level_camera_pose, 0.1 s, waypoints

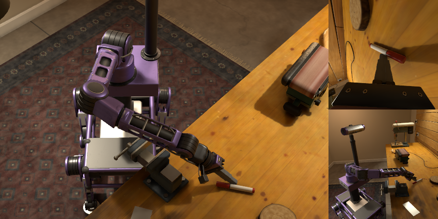R 296 1387 808, 72 68 -14, -67 74 13, 0. Camera 1404, 3 78 63, 100 -4 0
R574847452572568486433574513000

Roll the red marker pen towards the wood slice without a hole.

R574847451572568486433574513000
